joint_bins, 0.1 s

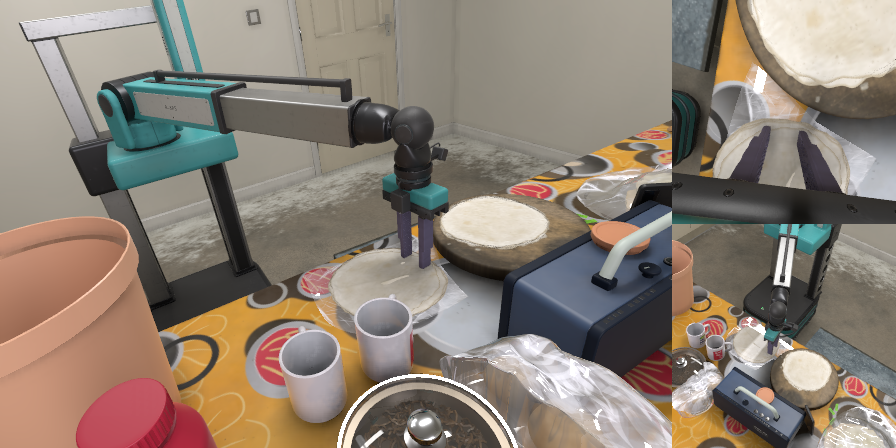R joints -28 87 316 0 -88 -69, 786 388 766, 0 0 -100, 99 12 0, 41. Torso joints 552. Camera 1330 -21 1246, -79 35 -50, 47 87 -12

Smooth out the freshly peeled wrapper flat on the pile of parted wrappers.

128 127 129 128 129 128 84 128
